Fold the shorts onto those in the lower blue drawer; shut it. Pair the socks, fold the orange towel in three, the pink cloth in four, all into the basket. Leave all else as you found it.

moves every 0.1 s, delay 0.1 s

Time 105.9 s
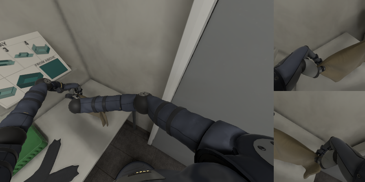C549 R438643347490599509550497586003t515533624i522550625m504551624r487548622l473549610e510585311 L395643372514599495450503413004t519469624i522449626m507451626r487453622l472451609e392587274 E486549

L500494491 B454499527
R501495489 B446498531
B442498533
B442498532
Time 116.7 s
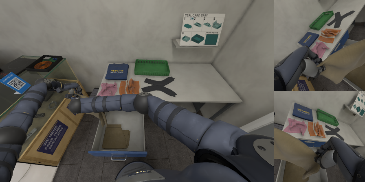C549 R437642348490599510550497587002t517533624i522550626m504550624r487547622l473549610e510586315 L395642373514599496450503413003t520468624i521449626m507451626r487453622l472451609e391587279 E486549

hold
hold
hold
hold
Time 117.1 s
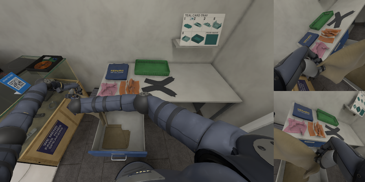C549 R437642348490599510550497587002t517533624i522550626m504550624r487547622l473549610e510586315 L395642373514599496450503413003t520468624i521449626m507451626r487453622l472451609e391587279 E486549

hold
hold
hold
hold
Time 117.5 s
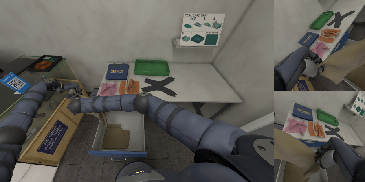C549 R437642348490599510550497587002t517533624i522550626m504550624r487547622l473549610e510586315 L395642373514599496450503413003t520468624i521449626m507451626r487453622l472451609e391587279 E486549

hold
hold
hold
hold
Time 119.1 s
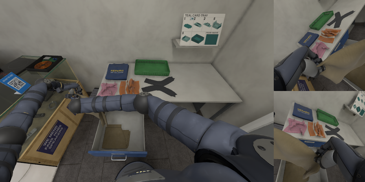C549 R437642348490599510550497587002t517533624i522550626m504550624r487547622l473549610e510586315 L395642373514599496450503413003t520468624i521449626m507451626r487453622l472451609e391587279 E486549

R512501508500495501500 L507501499500494501500
R517501513501492501500 L511502499501492501500
R521502516501490501500 L514502500502490502500
R524503518501489501500 L517503501502489502500
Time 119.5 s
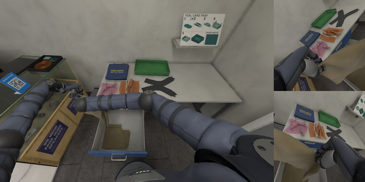C549 R444643353488599510539496592002t518533624i522550626m504550624r487547621l473549610e521587321 L399643373512599499460504408003t520468624i521449626m507451626r487453622l472451609e389591274 E486549

R525503520501488502500 L517503501502488502500
R525503522502488502500e537496516 L518504501502488502500
R524504523502489501500e535494513 L519505501502488502500
R523505523502489501500e533496510 L519504503503488502500
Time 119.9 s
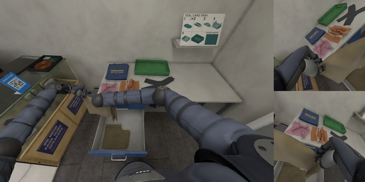C549 R455645363484598509523494597002t518533624i522551626m504550624r487547621l473549610e537586327 L407645373508600504477505403003t520468624i521449626m507451626r487453622l472451609e388594270 E486549

R522505523503489501500e532497508 L519505504503489501500
R520505522503489501500e529497506 L518504506502490501500
R518504520502491502500e525497504 L517504506502490502500
R514503517501493501500 L514503505502492502500
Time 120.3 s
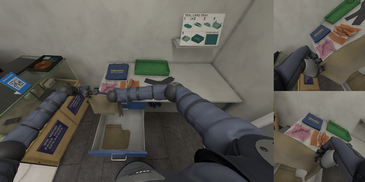C549 R463647371481598510508491599002t518533624i522551626m504549624r487547621l473549610e549584330 L414647376506600508491508401003t520468624i521449626m507451626r487453622l472451609e392598270 E486549

R510502512501495501500 L510503503502495501500
R505501506501497501500
L500500499500499500500
hold
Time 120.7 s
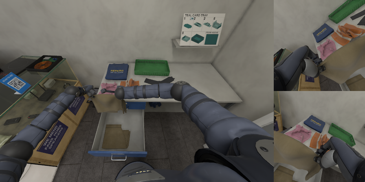C549 R466648376479597510502490599002t518533624i522551626m504549624r487547621l473549610e553584330 L417648377504599510497511401003t520468624i521449626m507451626r487453622l472451609e393600270 E486549

hold
L501499500
hold
hold
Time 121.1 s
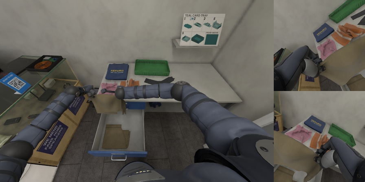C549 R466648376479597510502490599002t518533624i522551626m504549624r488547621l473549610e553584330 L417648377504599510498510401003t520468624i521449626m507451626r487453622l472451609e394600270 E486549

hold
hold
hold
hold
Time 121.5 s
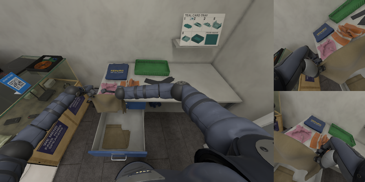C549 R466648376479597510502490599002t518533624i522551626m504549624r487547621l473549610e553584330 L417648377504599510498510401003t520468624i521449626m507451626r487453622l472451609e394600270 E486549

hold
hold
hold
hold
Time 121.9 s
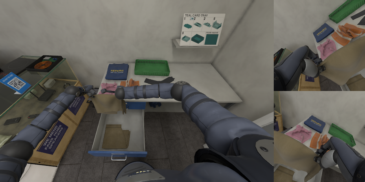C549 R466648376479597510502490599002t518533624i522551626m504549624r487547621l473549610e553584330 L417648377504599510498510401003t520468624i521449626m507451626r487453622l472451609e394600270 E486549

hold
hold
hold
hold
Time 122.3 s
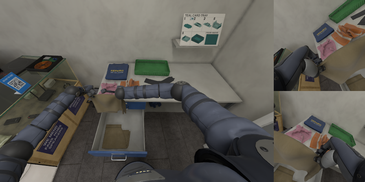C549 R466648376479597510502490599002t518533624i522551626m504549624r487547621l473549610e553584330 L417648377504599510498510401003t520468624i521449626m507451626r487453622l472451609e394600270 E486549

hold
hold
hold
hold
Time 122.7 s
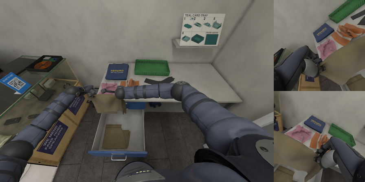C549 R466648376479597510502490599002t518533624i522551626m504549624r488547621l473549610e553584330 L417648377504599510498510401003t520468624i521449626m507451626r487453622l472451609e394600270 E486549

hold
hold
hold
hold
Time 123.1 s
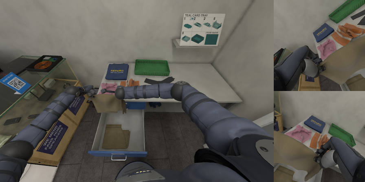C549 R466648376479597510502490599002t518533624i522551626m504549624r488547621l473549610e553584330 L417648377504599510498510401003t520468624i521449626m507451626r487453622l472451609e394600270 E486549

hold
hold
hold
hold
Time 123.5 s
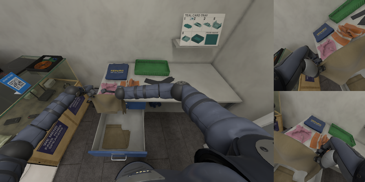C549 R466648376479597510502490599002t518533624i522551626m504549624r488547621l473549610e553584330 L417648377504599510498510401003t520468624i521449626m507451626r487453622l472451609e394600270 E486549

hold
hold
hold
R501501500501499499500 L500501499
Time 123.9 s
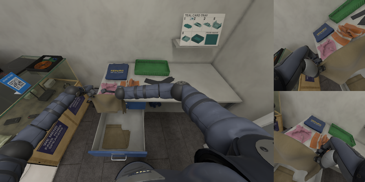C549 R466648376479597510502490599002t518533624i522551626m504549624r487547621l473549610e553584330 L417648377504599510498510401003t520468624i521449626m507451626r487453622l472451609e394600270 E486549

R500504499501497498500 L500504499
R500507499501496497500 L500507499501500500500
R500508499501495496500 L500508499
R500509498501494496500 L500509498501500500500
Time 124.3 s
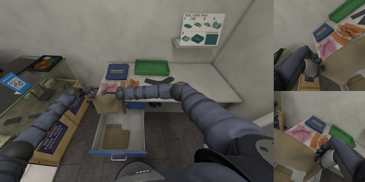C549 R466651376483598511496488599002t519533624i522551626m504549624r487547621l473549610e552585330 L417651377504599511498511401003t520468624i521449626m507451626r487453622l472451609e394601270 E486549

R499510498502493495500 L500510498
R500510498502493495500 L500511498501500500500
R500510498502494495500 L500510498502500500500
R500510498501494496500 L500509498
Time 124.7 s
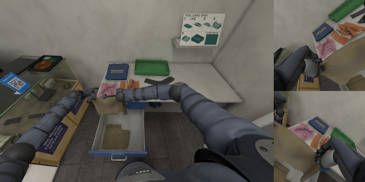C549 R466656375490599512485486598002t519533624i522551626m504549624r488547621l473549610e551586329 L417656376504599513497513401003t520468624i521449626m507451626r487453622l472451609e395603268 E486549

R499508498501494496500 L500508499501499500500
R500506499501496497500 L500507499
R500505499501497498500e497498501 L500505499
hold
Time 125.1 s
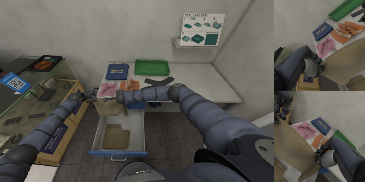C549 R466660375493599513477486596002t519533624i522551626m504549624r488547621l473549610e549586329 L417659376504599514498514401003t520468624i522449626m507451626r487453622l472451609e396604268 E486549

hold
hold
hold
hold
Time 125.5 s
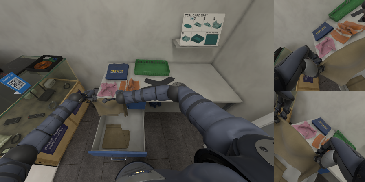C549 R466659375493599513477486596002t519533624i522551626m504549624r488547621l473549610e549585329 L417659376504599514498514401003t520468624i522449626m507451626r487453622l472451609e396604268 E486549

R501499499 L499498499
hold
hold
hold
